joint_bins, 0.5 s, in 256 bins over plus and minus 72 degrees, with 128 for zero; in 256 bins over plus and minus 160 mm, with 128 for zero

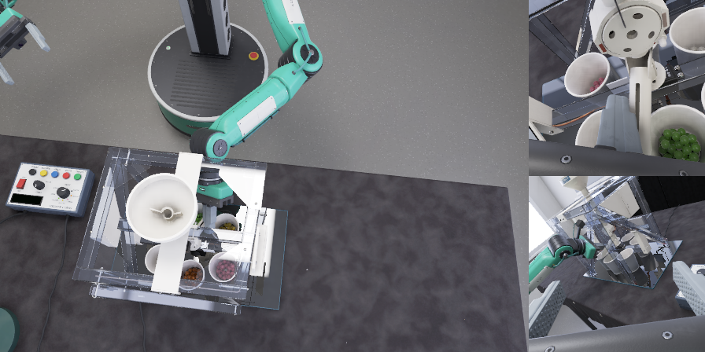R joints 37 56 -13 124 -101 45 20, 592 -236 291, 70 70 -13, 63 -70 -32, 110. L joints 73 27 -61 68 -147 62 9, 900 232 120, 80 5 -60, -29 -84 -46, 0. Torso joints 458. Camera 1098 384 1047, -35 -3 -94, -11 99 0

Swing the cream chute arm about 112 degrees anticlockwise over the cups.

128 128 128 128 128 128 128 255 124 129 132 137 140 127 127 1 128
